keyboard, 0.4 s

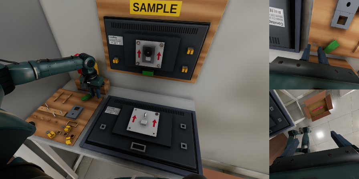R 409 215 35, 0 100 0, 91 0 -41, 110. L -213 487 508, 1 100 0, -95 1 30, 25. Base. Head 24 41. Camera 532, 0 66 75, 100 0 0

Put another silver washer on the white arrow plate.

L> f21
